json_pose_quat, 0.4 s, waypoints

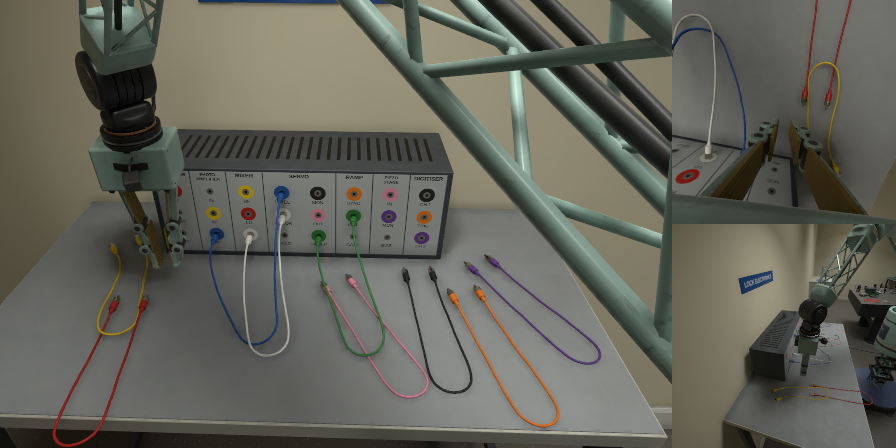R 709 593 74, 5 0 -100, -6 100 -1, 22. Base. Camera -8 254 619, 84 2 -55, 3 -100 0
{"arm": {"position": [0.709, 0.593, 0.074], "rotation": [0.027, -0.032, 0.999, -0.002], "gripper": 0.022}, "base": [0.000, 0.000, 0.000]}

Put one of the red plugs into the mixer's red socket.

{"arm": {"position": [0.690, 0.615, 0.047], "rotation": [0.026, -0.041, 0.999, 0.002]}, "base": [0.000, 0.000, -0.001]}
